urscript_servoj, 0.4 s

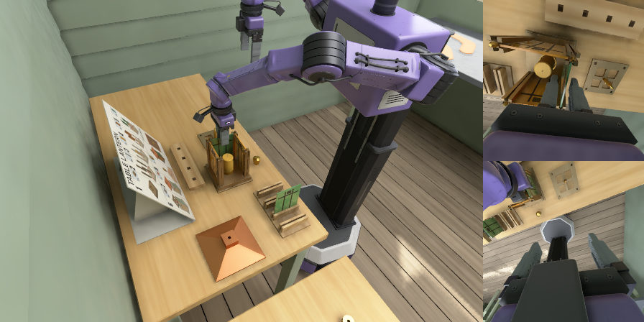R joints 148 44 53 120 99 95 -149, 395 -155 389, 0 0 -100, 0 -100 0, 94. L joints 108 -8 43 69 -32 -65 -99, 528 -34 142, 0 0 -100, 14 -99 0, 24. Torso joints 825. Base. Camera 708 696 806, -23 -66 -72, -95 31 2
servoj([2.5760, 0.7610, 0.9250, 2.0991, 1.7278, 1.6574, -2.6008]) # right
rq_move(0) # right
servoj([1.8769, -0.1316, 0.7476, 1.2064, -0.5508, -1.1287, -1.7258]) # left
rq_move(190) # left
set_torso([0.825])
set_base([0.000, 0.000, 0.0000])

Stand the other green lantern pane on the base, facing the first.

servoj([2.5752, 0.7582, 0.9265, 2.0980, 1.7288, 1.6572, -2.5994]) # right
servoj([2.1119, 0.0700, 0.7387, 1.5589, -0.5680, -1.0814, -1.7116]) # left
rq_move(168) # left
